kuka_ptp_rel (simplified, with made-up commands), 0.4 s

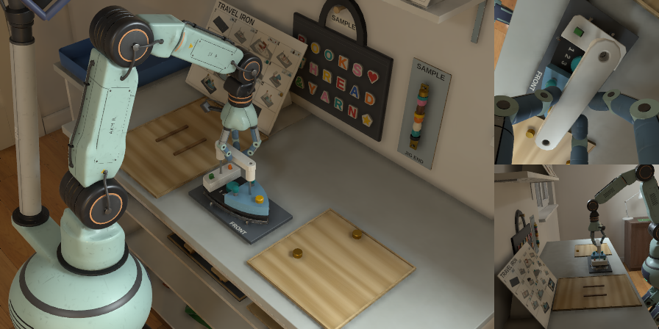R joints 4 3 113 0 58 -4, 368 -29 174, -7 -1 -100, 100 1 -7, 28, tips 0 -26 147, 16 13 144, -15 13 144. Torso joints 245. Base. Camera -560 -1107 1261, 52 58 -62, 75 -66 0

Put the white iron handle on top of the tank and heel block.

PTP_REL {A1 -0.06, A2 3.05, A3 2.88, A4 -0.01, A5 -5.94, A6 0.08}
GRIP(13.1)
